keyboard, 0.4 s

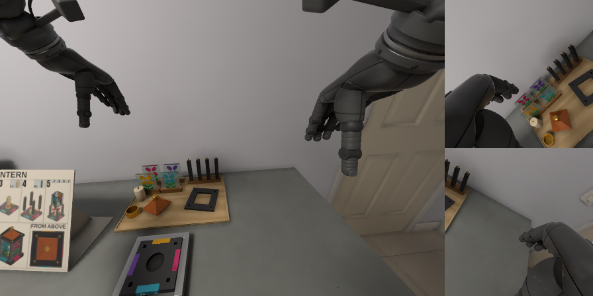R 170 111 222, -1 100 0, 13 0 99, 96, tips 15 -12 123, 21 106 124, 4 106 125, -13 107 122, -28 104 102. L -281 77 358, -1 100 0, -13 0 -99, 96, tips 15 12 123, 21 -106 124, 4 -106 125, -13 -107 122, -28 -104 102. Base. Head 7 16. Camera 511, -1 43 90, 100 3 0

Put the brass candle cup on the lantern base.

R> a14 r3 s2 l1 L> a14 f2 s2 l1 B 7 -29 -4.4
